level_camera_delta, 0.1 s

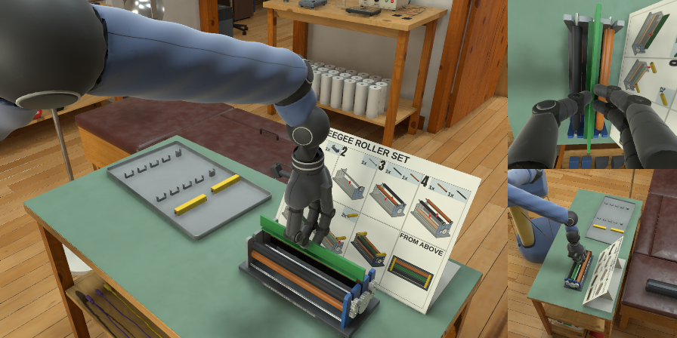R 104 606 735, 5 100 6, 67 -8 74, 0, tips 0 -12 176, 15 11 178, -15 11 178. Base. Camera 1548, -1 51 86, 100 1 0

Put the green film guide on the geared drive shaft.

R499506500t500520490i500485493m500484493 B500500500
